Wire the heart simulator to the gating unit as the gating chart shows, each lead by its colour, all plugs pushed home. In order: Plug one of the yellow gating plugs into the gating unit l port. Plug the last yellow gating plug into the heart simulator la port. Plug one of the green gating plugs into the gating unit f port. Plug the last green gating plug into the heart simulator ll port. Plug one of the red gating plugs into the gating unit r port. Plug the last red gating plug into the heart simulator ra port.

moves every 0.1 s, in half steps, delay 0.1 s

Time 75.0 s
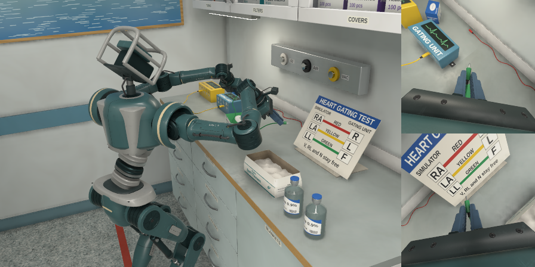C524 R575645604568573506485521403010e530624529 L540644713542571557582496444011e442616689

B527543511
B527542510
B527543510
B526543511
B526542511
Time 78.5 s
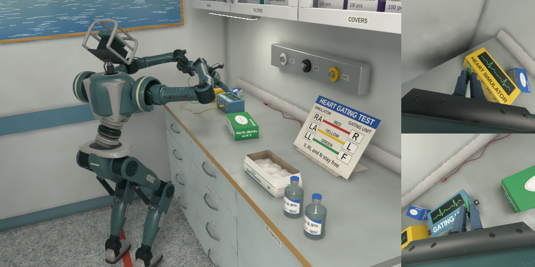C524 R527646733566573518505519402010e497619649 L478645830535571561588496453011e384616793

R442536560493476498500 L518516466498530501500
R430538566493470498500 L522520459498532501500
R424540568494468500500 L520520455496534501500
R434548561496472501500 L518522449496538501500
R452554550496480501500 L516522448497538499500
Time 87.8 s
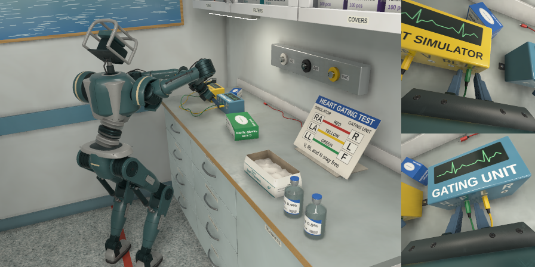C524 R515673756559575530533512406028e499600673 L499673805562576516533492406028e390634788

R492478494 L491474499
R486460490 L485454499
R487444487 L478440499
R499440485498498501500 L468436500500498500500
R524446479497494499500 L451436506502496499500
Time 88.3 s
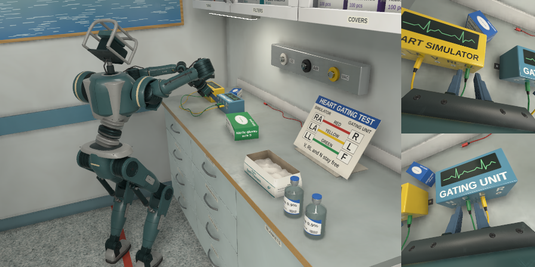C524 R513662754558575530534511407028e497599667 L495662805563576516534493406028e386628794

R554458473497488497500 L432442513504494499500
R579476471496486495500 L416452520504492499500
R593492470496484493500 L403460525503490497500
R598498471495484491500 L397466527503488497500
R598498471495482491500 L397466525504488499500
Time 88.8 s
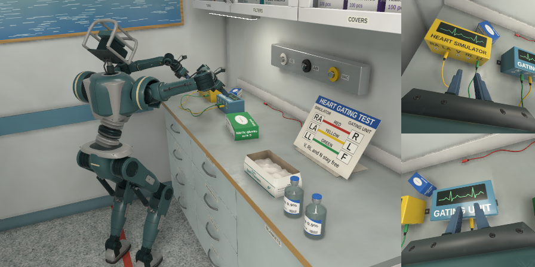C524 R533656746558574535546507411028e497614652 L473649810563574524541495409028e365622809

R598498471495482491500 L398464524506490498500
R596500471496484493500 L397464527506490498500
R586498475494486494500 L396464529504488499500
R571496478496488493503 L395464528504488499500
R554496484496490495500 L397464527504488499500
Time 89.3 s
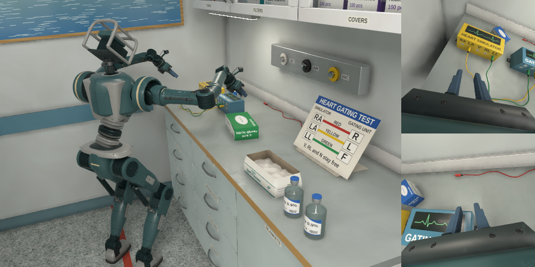C524 R556655739557572540558500418031e498632649 L446639817562571534550498413028e341619816

R535500490499494496500 L401466526504488499500
R519496493 L409468523504490499500
L422472520504492499500
L442480516502494499500
L462488511502496499500
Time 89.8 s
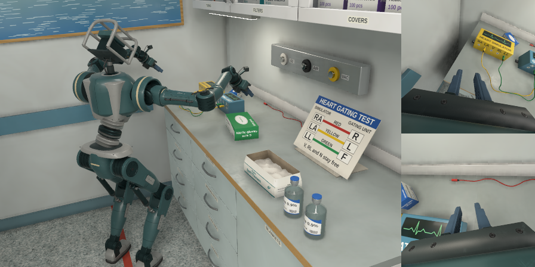C524 R561655738557571541560498420031e498633649 L424632822560568541557500418028e322617817

L481494507
hold
hold
hold
B499499502
B495496509
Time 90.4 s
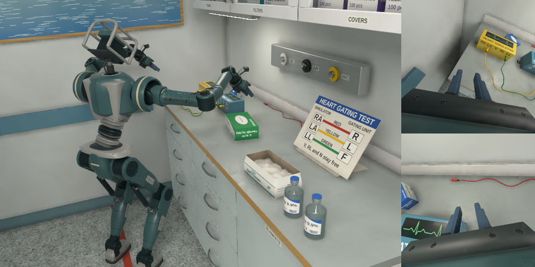C524 R561655738557571541560498420031e498633649 L422631823560568542557500418028e320617816

B487490520
B479483532
B472476544
B466471554
B461467562
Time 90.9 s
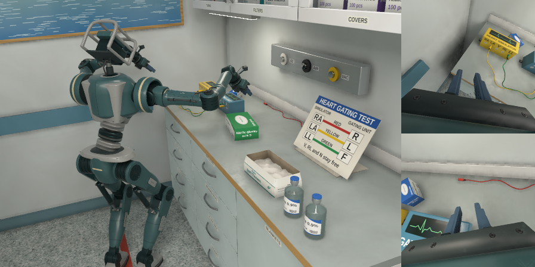C524 R558655746552571547568498427031e506633651 L411631815555568548566500424028e309617794

B458463568
B456461572
L502500499 B455460574
B455460573
B457461570
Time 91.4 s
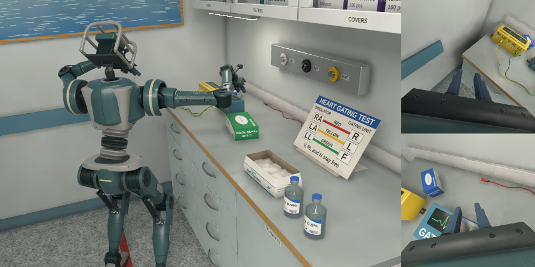C524 R549655762539572558584498446031e523632658 L389631792541568560582500443028e295617746

B459464566
B463468560
B469473551
B475479541
B482485530
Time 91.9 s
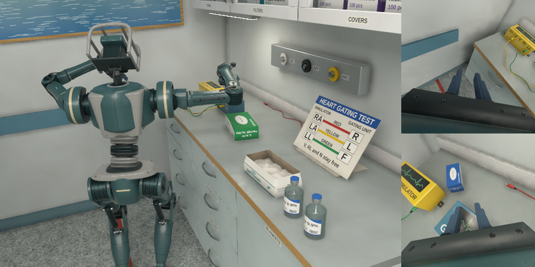C524 R537655774525571565594498467031e534633666 L375631768527568568593500464028e293617706

B489491518
hold
hold
hold
hold
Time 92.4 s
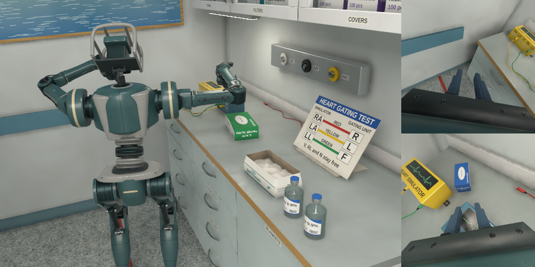C524 R535655776522571566595498470031e536633667 L373631764524568569594500467028e294617700

hold
hold
R520506502499498498500
R544512504498494494500
R568520506497490492500
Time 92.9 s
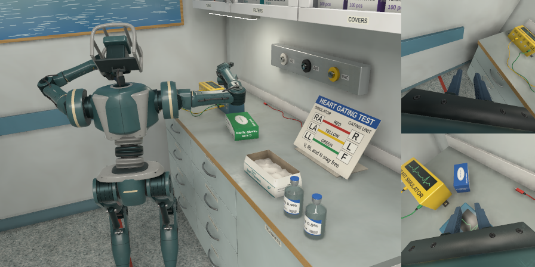C524 R541657776522571566596496472031e536636667 L373631764524568569594500467028e294617700

R585522507497488491500
R597524507496486489500e499502504
R603526505496486489500e498506511
R606524500499484490500e495522516
R605522491502480493500e494528519
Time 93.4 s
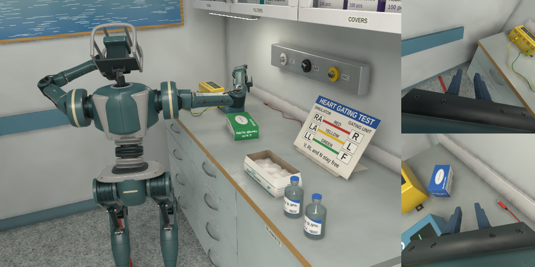C524 R564663777520572567598487484031e535640669 L373631764524568569594500467028e294617700

R602516482504476494500
R595514476506476494500
R574528481505482496500
R552544491503490497500
R530548500
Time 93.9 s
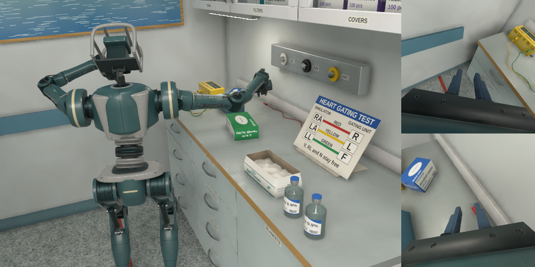C524 R585670773511568572599485500031e532645676 L373631764524568569594500467028e294617700

R518540502
R507522502500500500500
R502508499
hold
hold
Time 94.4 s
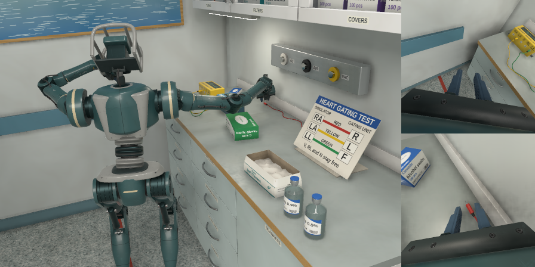C524 R587675773510568573599484501031e531647678 L373631764524568569594500467028e294617700

hold
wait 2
R504512505497502499500
R507522508496504499500
R505528509496504499500
R504524505496504499500
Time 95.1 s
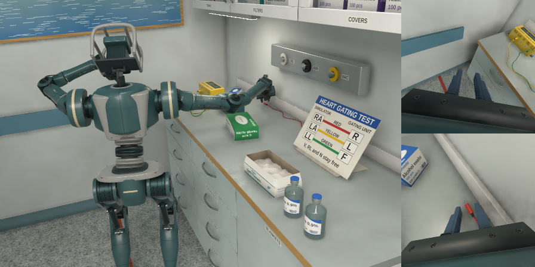C524 R588679774512570571599484499031e530648681 L373631764524568569594500467028e294617700

R503522503
R503516501500502500500
R500512500
R500510500
hold
